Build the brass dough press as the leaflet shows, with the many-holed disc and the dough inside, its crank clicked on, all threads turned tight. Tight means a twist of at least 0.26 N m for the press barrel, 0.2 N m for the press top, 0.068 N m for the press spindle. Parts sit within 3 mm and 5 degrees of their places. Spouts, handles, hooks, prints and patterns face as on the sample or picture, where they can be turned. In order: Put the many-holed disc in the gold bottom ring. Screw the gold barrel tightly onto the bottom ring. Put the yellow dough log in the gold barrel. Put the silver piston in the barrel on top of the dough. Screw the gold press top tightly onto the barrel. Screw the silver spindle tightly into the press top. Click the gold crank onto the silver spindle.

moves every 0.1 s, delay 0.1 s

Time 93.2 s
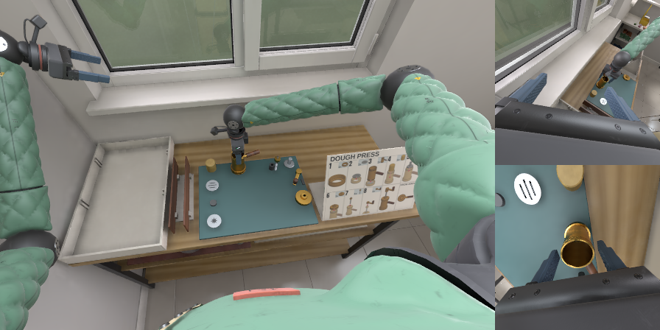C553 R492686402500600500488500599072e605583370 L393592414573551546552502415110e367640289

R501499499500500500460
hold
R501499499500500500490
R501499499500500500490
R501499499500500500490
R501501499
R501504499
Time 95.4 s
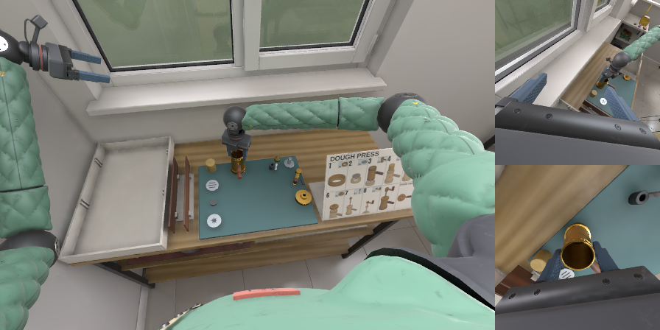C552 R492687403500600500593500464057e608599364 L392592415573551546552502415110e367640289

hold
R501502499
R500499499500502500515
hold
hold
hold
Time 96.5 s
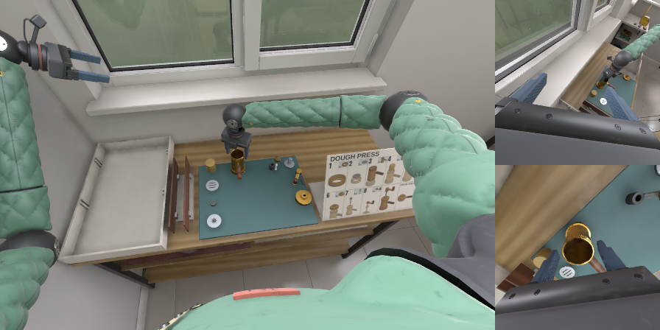C552 R491682402501600502594500465072e609596364 L393592414573551546552502415110e366640289

R475468499510483498500e478485514
R464481498510483498485e466490516
R455494498511483499500
R455506498511483499500
R460519498510483500500
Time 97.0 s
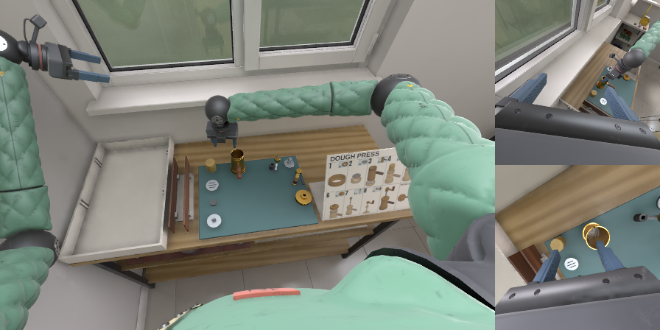C552 R477669403501598520600500493058e599589371 L393592414573551546552502415110e366640289

R466528498511483501500
R477536499511482502500
R485539499510483503500e487518496
R494536500509486503500e494516495
R498529500507489503500e497514495
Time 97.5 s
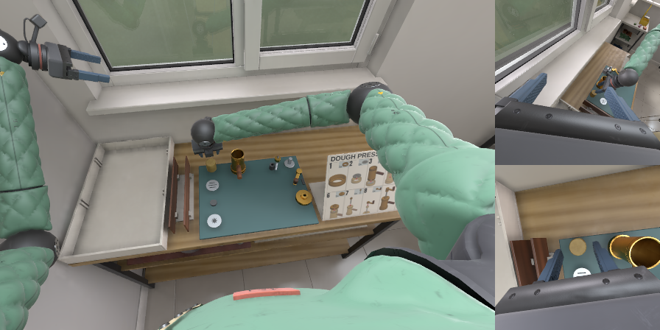C553 R462684403491593536597500524057e587596372 L393592414573551546552502415110e367640289

R501516500504493502500
R501505500
hold
hold
hold
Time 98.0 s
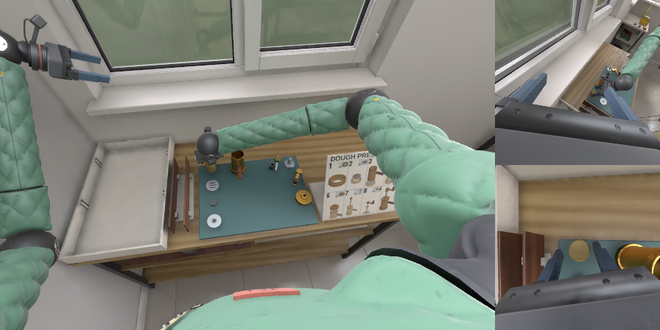C552 R461693403485590541594500534057e587600371 L393592414573551546552502415110e367640289

hold
R502498499
hold
hold
hold
R502502499
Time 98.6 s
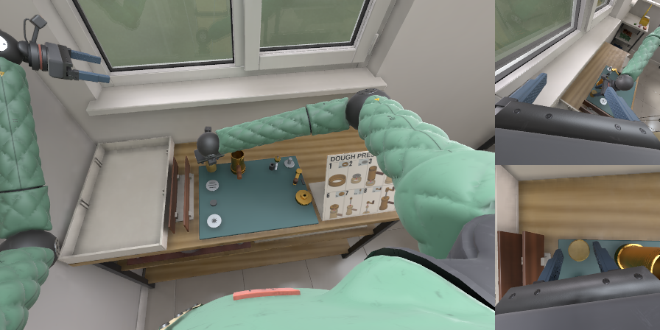C552 R461693403485590541594500534057e588600371 L393592414573551546552502415110e367640289

R502505499
R502506499
R501505499
R501508499
R501510499
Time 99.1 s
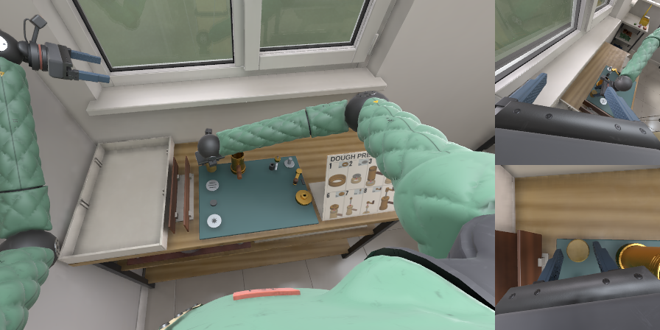C552 R461696403485590541594500534057e588601370 L393592414573551546552502415110e367640289

R501508499
R501503499
R501500499
R501499499500500500497
hold
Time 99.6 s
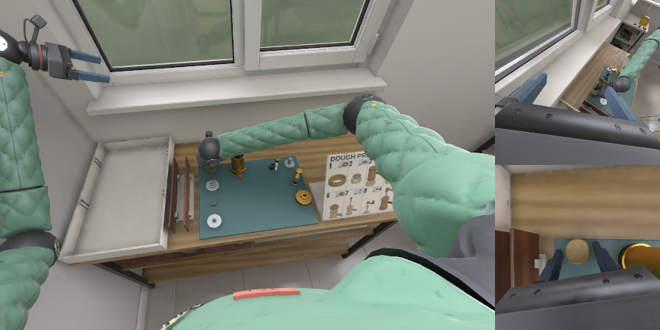C552 R461699403485590541594500534057e587603369 L393592414573551546552502415110e367640289

hold
R501499499500500500497
hold
R502498499500500500497
R502498499
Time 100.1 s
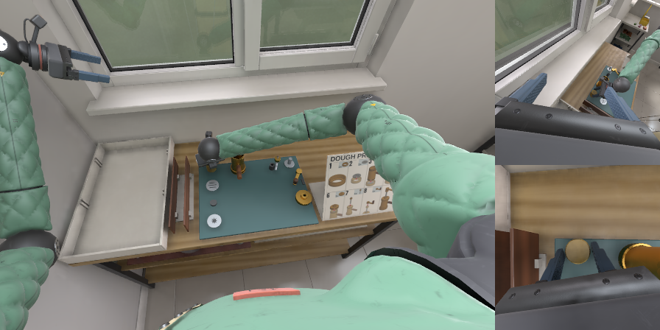C552 R461699403485590541594500534048e587603369 L393592414573551546552502415110e367640289

R501498499500500500497
R501499499
R501499499500500500497
hold
hold
R501497499
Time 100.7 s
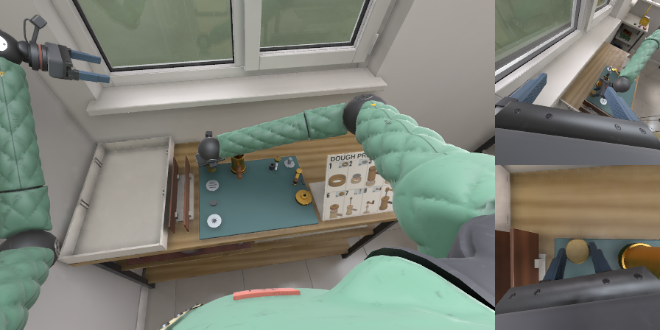C552 R461699403485590541594500534043e587603369 L393592414573551546552502415110e367640289

R501487499
R502473500e501487505
R504458499500500501497e505478508
R507448498500500501496e510474508
R517446496500500500509e519474505
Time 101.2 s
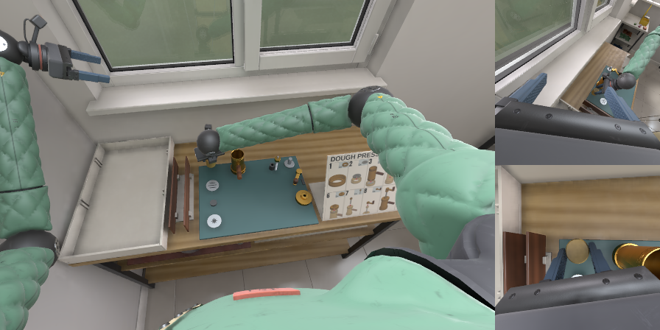C553 R461690403485590541594500534042e589598371 L393592414573551546552502415110e367640289

R526448496e526473502
R536454495500499500497e535475497
R543463493e539478493
R548477492e543485488
R548489492500500500496e541489486
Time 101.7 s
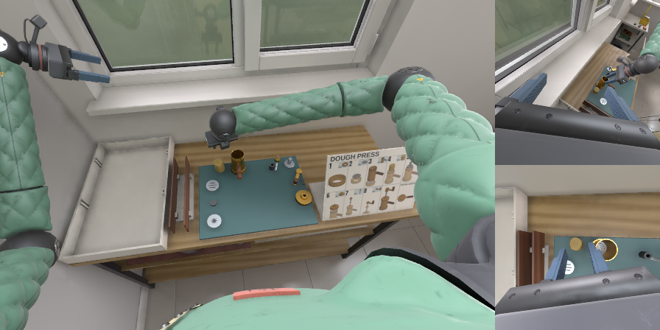C552 R478664400484590541594500535038e606584370 L393592414573551546552502415110e367640289

R533503494e524499489
R513506497500500500497
hold
R498499500500500499497
hold
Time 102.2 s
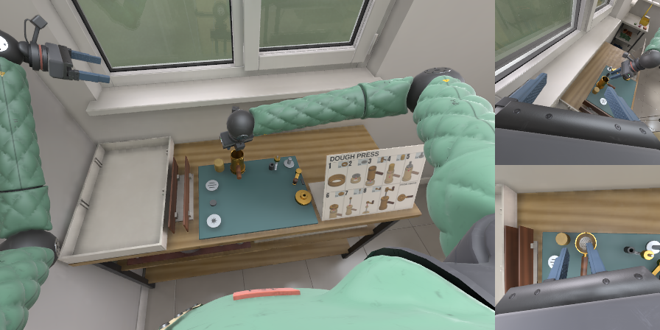C552 R488665399484590541594501535030e618582365 L392592415573551546552502415110e366640289

R500498498500500500497
hold
R501498499500500500497
hold
R500499499500500500497
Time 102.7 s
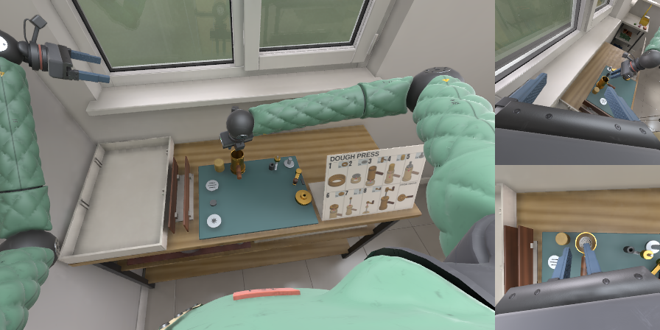C552 R488665398485590541594500535024e618582365 L393592414573551546552502415110e366640289

R500499499
R500499499500500500497
hold
R501499499500500500497
hold
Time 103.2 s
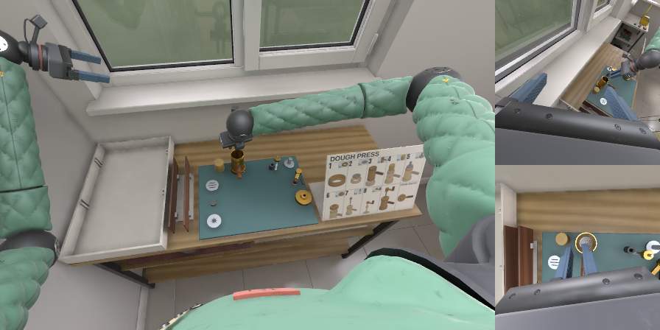C552 R488665398485590540594500535015e618582365 L393592414573551546552502415110e366640289

R501498499500500500497
hold
R500499499501500500497
hold
R500499498500500500497
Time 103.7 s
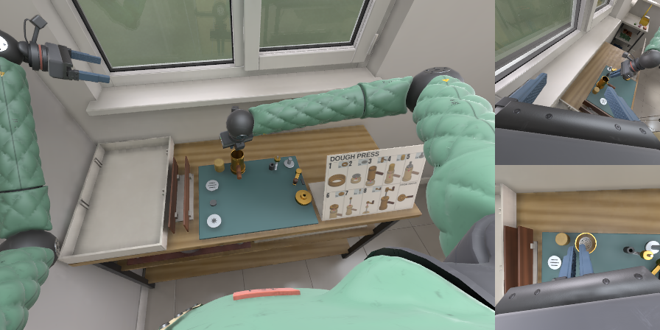C552 R488665399485590541594500535008e618582365 L393592414573551546552502415110e366640289

hold
R501498499500500500540
R496495500500502500540
R489490502500506500540
R477490504500510500534
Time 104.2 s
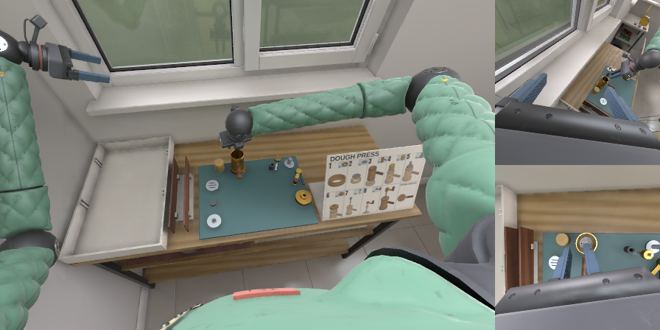C552 R487664399485590541594500533034e617582365 L393592414573551546552502415110e366640289

R467495507500514500500e455509516
R463507507500516500500
R468521506500517500500
R479535503500517500500
R491541502500517500500e467530499
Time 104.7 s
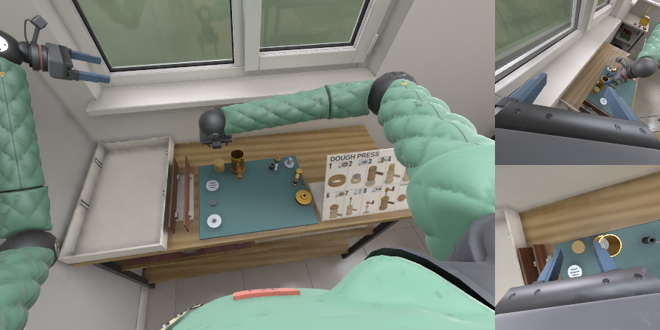C552 R472668403497590543600500507057e599588371 L393593415573551546552502415110e367640289

R499544500501517500500
R502543499501517500500
R503538498500514500500
R503529499500511500500
R502516499500507500500
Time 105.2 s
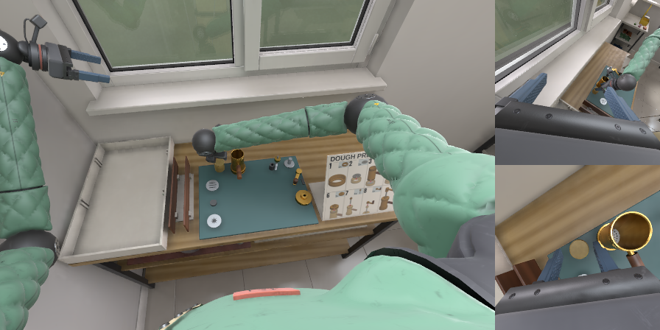C552 R471688403508590542598500481057e587603369 L393592414573551546552502415110e367640289

R501505499
hold
hold
R502499499
R501502499
R501504500
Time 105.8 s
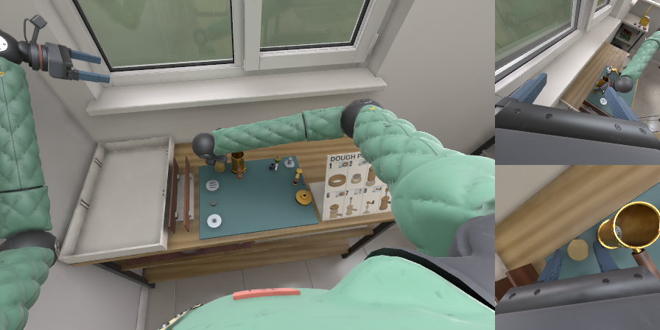C552 R471693403511590541597500475057e586606368 L393592414573551546552502415110e367640289

R501506500
R501506500e494502500
R501508499e493503500
R501509499
R501508498
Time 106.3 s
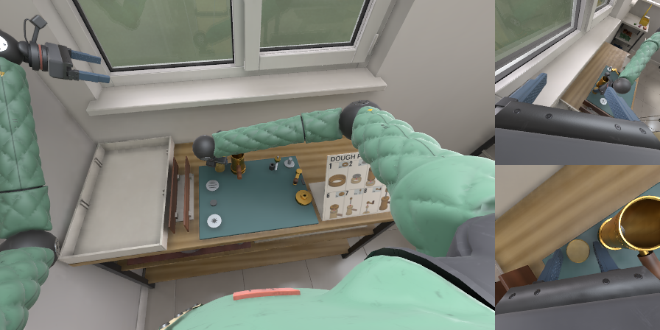C552 R471696404511590541597499475057e585607368 L393592414573551546552502415110e367640289

R501503499
hold
hold
R501498499501500501497
R501499499501500501496
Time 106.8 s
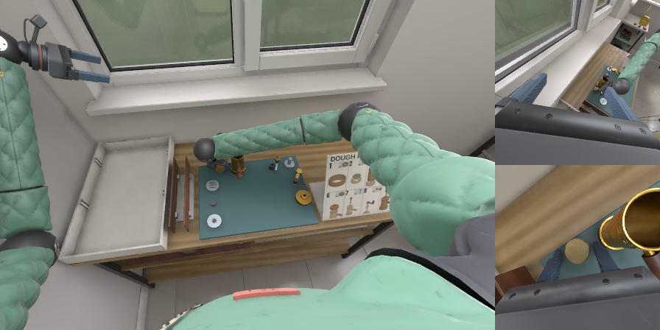C552 R471699403511590541597499475057e584608367 L393592414573551546552502415110e367640289

R501499499500500500500
R501499499500500500497
R501498500500500500500
R501499499500500500497
R501498499
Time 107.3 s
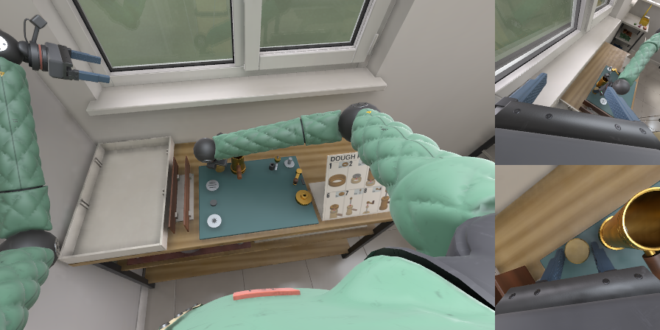C552 R471699403511590542597500475047e585608367 L393592414573551546552502415110e367640289

R501499499500500500497
hold
R501498499500500500497
hold
hold
R501497499
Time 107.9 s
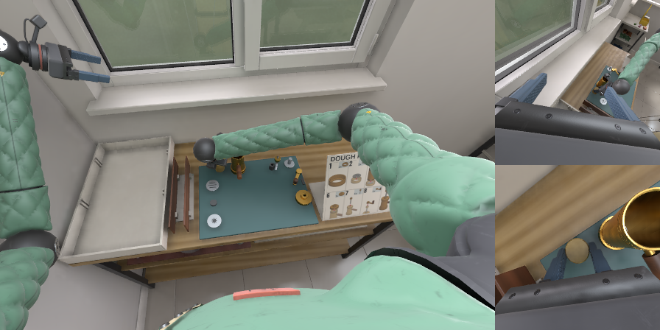C552 R471699403511590542597500475042e584608367 L393592414573551546552502415110e367640289

R501487499500497500500
R501474500500493500497
R500460500500488500496e509476509
R500451499500485500509e512470510
R499444499500482500497e514467510
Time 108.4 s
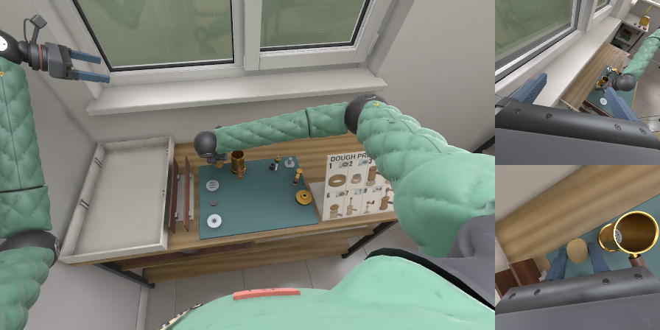C553 R471690403507590542599500484040e588603369 L393592414573551546552502415110e367640289

R502445499500482500500e517467508
R511450496500482500500e526468504
R524458494500481500496e537471498
R536482490499482500509e544481491
R543501489500483500497e547490485
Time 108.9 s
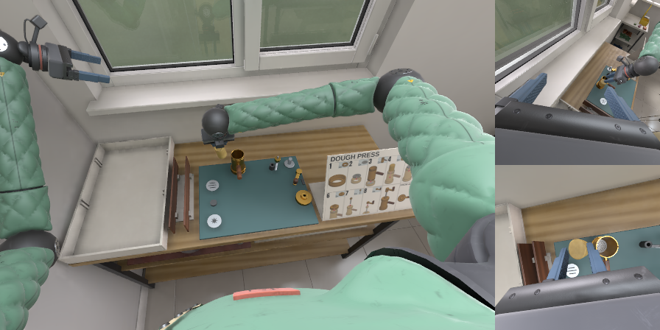C552 R476663402491590543598500521035e602586371 L393593414573551546552502415110e367640289

R535512491500487500500e535498486
R525511494500491500497e523499490
R512506496499495500500
R503502498500498500497
R499499499500500500500
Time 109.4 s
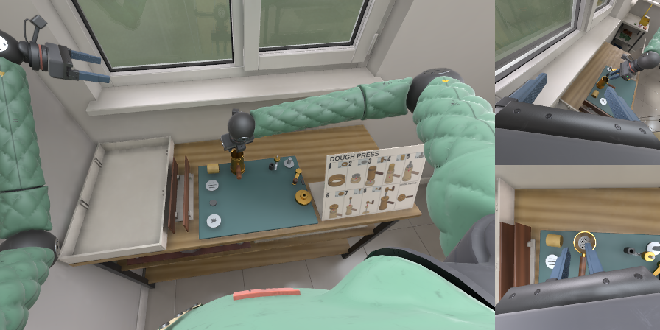C552 R489667398484590540593500538026e618582365 L392592415573551546552502415110e366640289

R499499498500500500497
hold
R501498499500500500497
hold
R501498499500500500497
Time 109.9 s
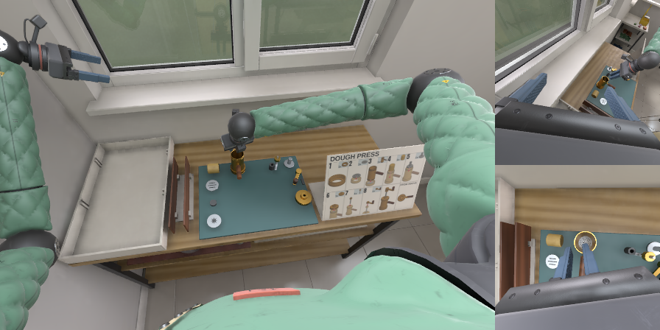C552 R489667398484590540593500538020e619582365 L393592414573551546552502415110e366640289

R500499499
R500499499500500500497
hold
R501499499500500500497
hold
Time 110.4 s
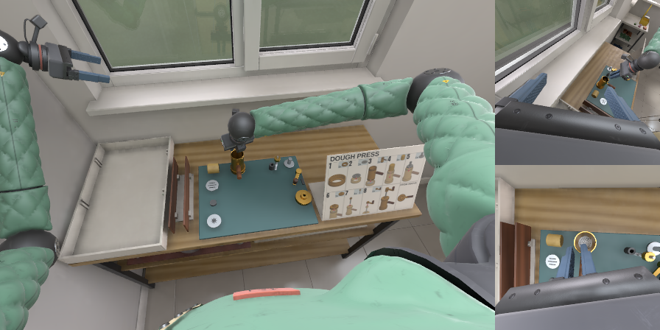C552 R489667398484590540593500538011e619582365 L393592415573551546552502415110e366640289

R500498499500500500497
hold
R500498499501500500540
R496499498498496499540
R489500498494490497540
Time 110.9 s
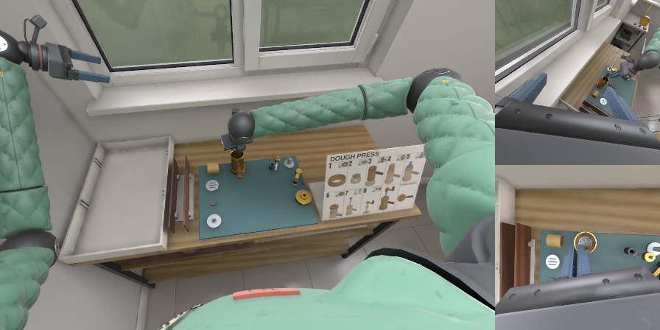C552 R489667398484590540592500538015e618582365 L393592414573551546552502415110e366640289

R484502498492486496534
R481505498491484495500
R482508497491484494500e471493514
R482508497492484494500
R484508498492485493500
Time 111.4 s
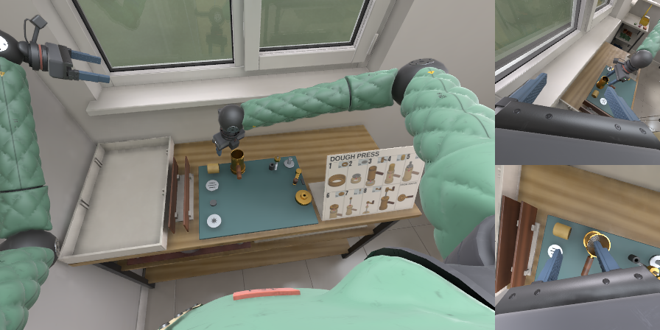C552 R480670398484596522580500561060e610579370 L393592415573551546552502415110e366640289

R485510497492484492500
R485509498493484493500
R484510498493484492500
R485510499494484492500
R486510499495484491500
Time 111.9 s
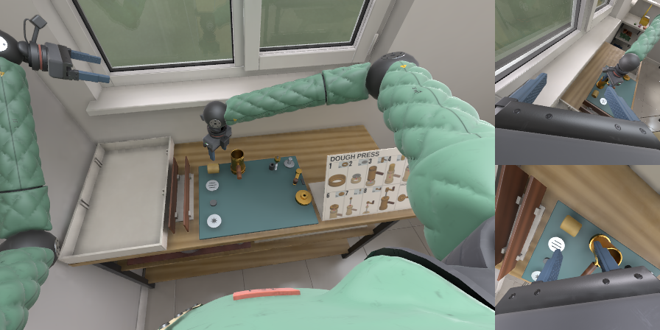C553 R472676397492600506561500579060e595578375 L393592414573551546552502415110e367640289

R487511499495484491500
R487511499495484491500
R488511499496484490500
R490512500497485490500
R491514500498484490500e454504503
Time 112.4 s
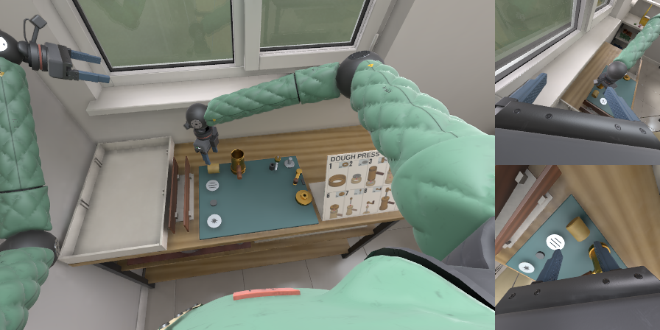C553 R465682398508600496536500593060e576578379 L393592414573551546552502415110e367640289

R492515500498484490500e455505501
R493515501499484490500
R495516501499484489500
R498516501500485490500
R499515500500486491500
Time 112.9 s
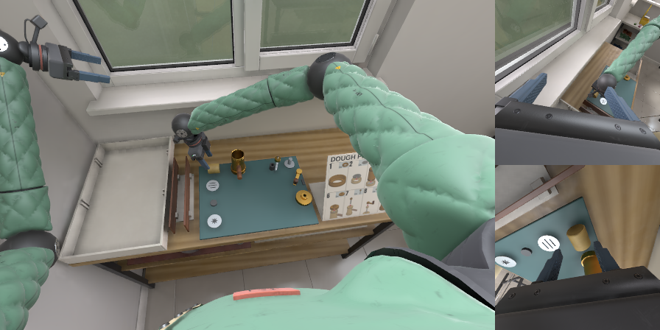C553 R461692398530595498505500600060e558580380 L393593414573551546552502415110e367640289

R501510500501490494500
R501505499501494497500
R502501500
hold
R502499499500500500500
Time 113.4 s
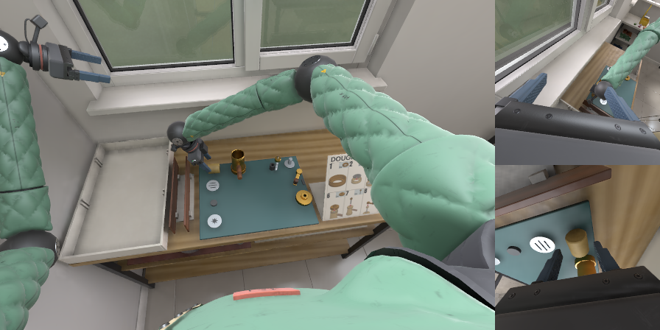C553 R461696399537593503492500600060e550581380 L393593414573551546552502415110e368640289

hold
R501499499
R502504499
R503512499500501500500
R504517499500502500500
R504515500
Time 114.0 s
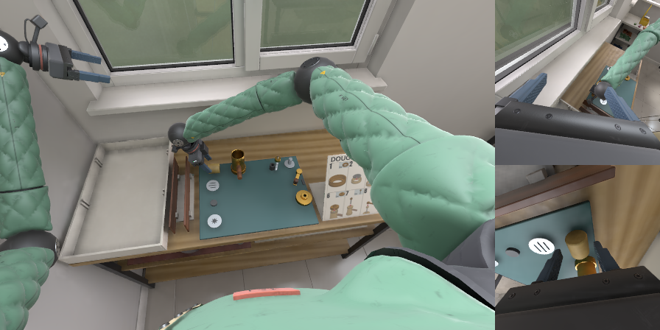C553 R461698399537593503492500600060e549583379 L393593414573551546552502415110e367640289

R504513500
R504513499
R504510499
R503505499
R502501500
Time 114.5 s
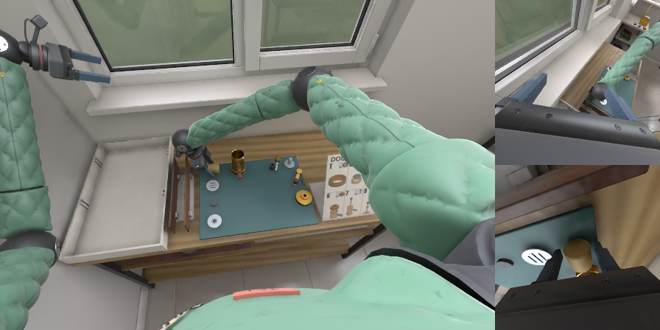C553 R462706399537593502494500600060e548588378 L393593414573551546552502415110e367640289

hold
hold
R501498499500500500497
R501498499500500500496
hold
R501499499500500500497
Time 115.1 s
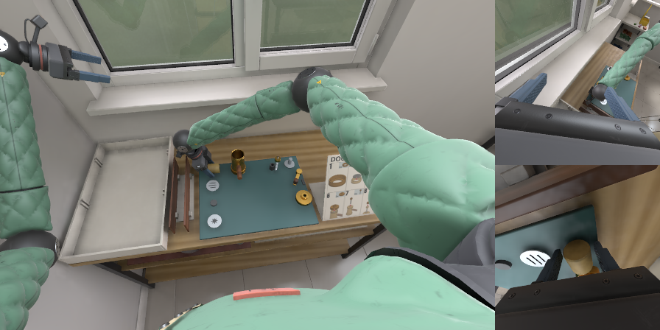C553 R463707399537593502494500600056e548588378 L393593414573551546552502415110e367640289

hold
R501499499500500500497
R501498499
R501498499500500500497
hold
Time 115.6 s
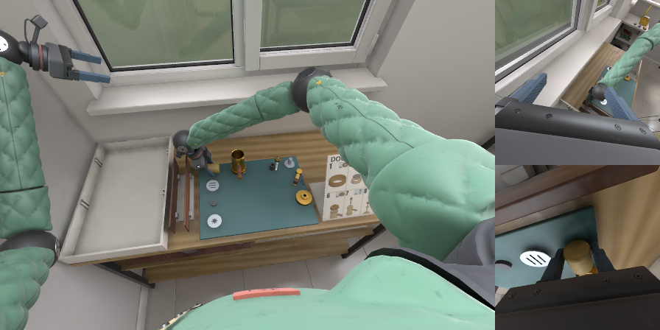C553 R463707399538593502494500600050e548588378 L393593414573551546552502415110e367640289

R501498499500500500497
hold
R501499499501500500497
hold
hold
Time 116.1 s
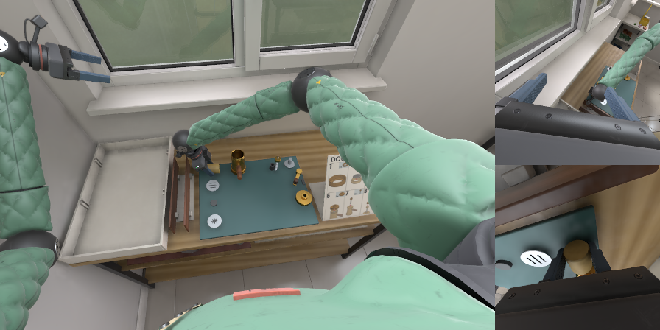C553 R463707399538593502494500600043e548588378 L393593414573551546552502415110e367640289

R501498500
R501497500500500500497
R501494499500500501496
R501485499499499503500
R500477499499498507500
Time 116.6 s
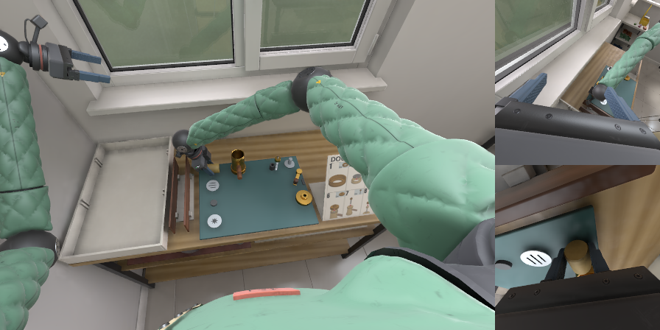C553 R463707399538593503494500600040e548587378 L393593414573551546552502415110e367640289

R498473500499496513500
R498475499498495517500
R497474499497494519500
R498474499497494519500
R499474499496494519497
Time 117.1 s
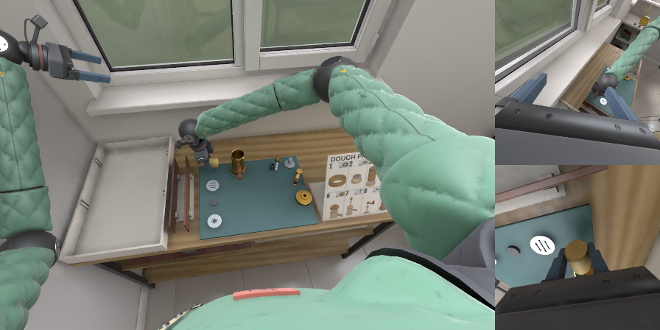C553 R461695399515599502487500599039e564581380 L393592414573551546552502415110e367640289

R501474499496494519496
R505475499495494519509
R508476499495494519509
R511477500495494519497
R513479500495494519500e539509488
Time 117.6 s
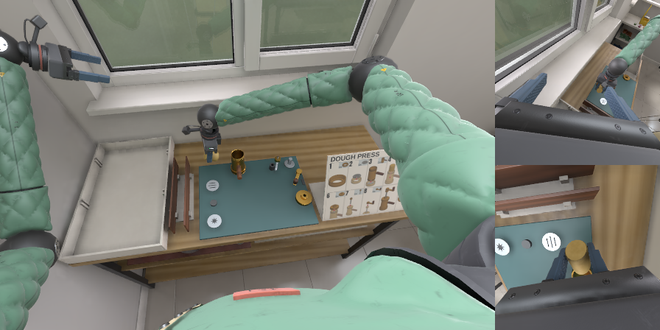C553 R462682399481598495476500597038e588581376 L393593414573551546552502415110e367640288

R516481500494494519500
R518483500493494519496
R520485500492494519509
R520487500492494518509
R521489501492494518509
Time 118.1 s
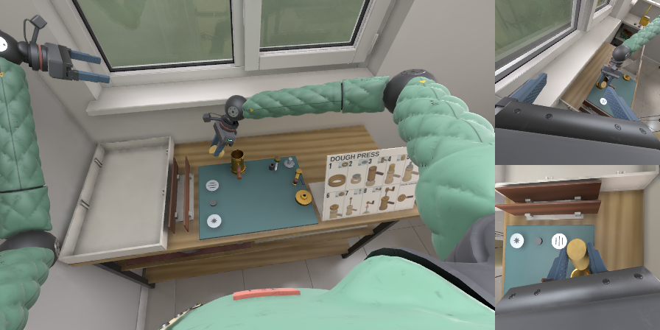C553 R468674399454587484466500594036e609586368 L393592414573551546552502415110e367640289

R521490500492494518500
R522490500492494518500
R522490500492494517500
R523491500491494517500
R521494499491494517500
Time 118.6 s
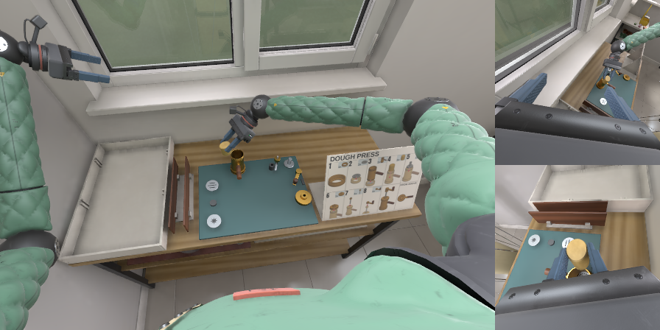C553 R479668400432565467456500590036e623598356 L393592414573551546552502415110e366640289

R519499499491495516500
R514503499492496513500
R507503499495497508500
R503501499498498504500
hold
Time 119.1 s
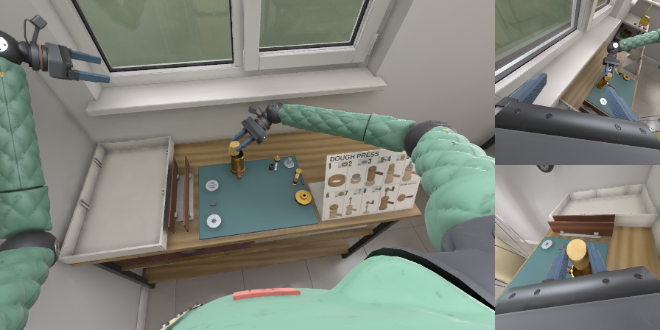C553 R488668400421538452448500586036e626610348 L392592414573551546552502415110e366640289

hold
hold
hold
R499498499
R498498498
R498498498
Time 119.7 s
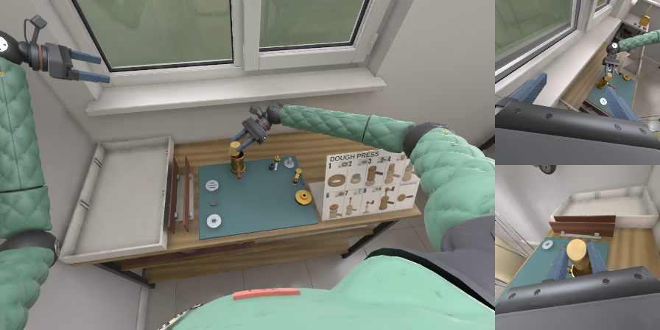C552 R489668400421537452448500585036e626610348 L392592414573551546552502415110e366640289

hold
hold
R503501501503500495500
R505505503505500492500
R506505503505500492500e494489510
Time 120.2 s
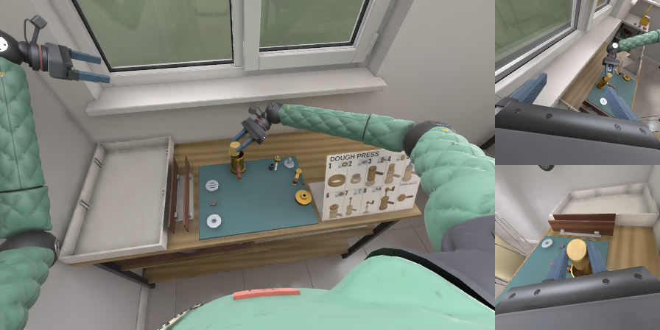C553 R488669400422540452448500585036e626610348 L393592414573551546552502415110e366640289

R504506500503500495500
R502504500502500497500
R500504499
R500502499
R500504499
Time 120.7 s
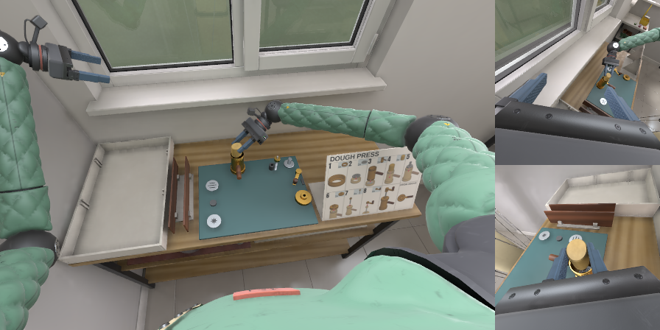C552 R490672401426549454448500585036e626606350 L393592414573551546552502415110e366640289

R500507499
R500510499
R500511498
R500510498
R500507499
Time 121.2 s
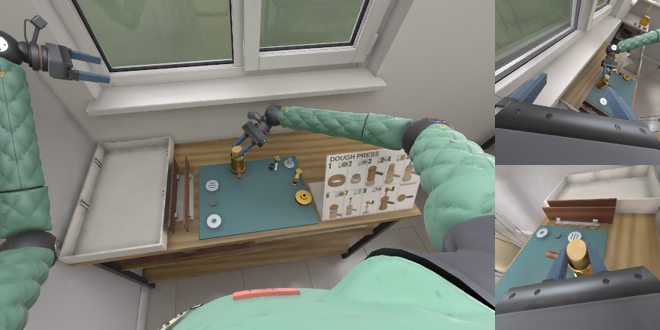C553 R490677401426549454448500585036e625608350 L393592414573551546552502415110e366640289

R500503499
hold
R499499499
hold
hold
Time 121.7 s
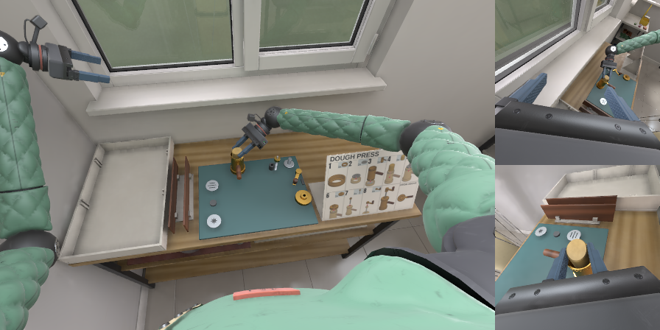C552 R490679401426549454448500585036e624610350 L393592414573551546552502415110e366640289

R500498499500500500521
hold
hold
hold
R501497498501500499500
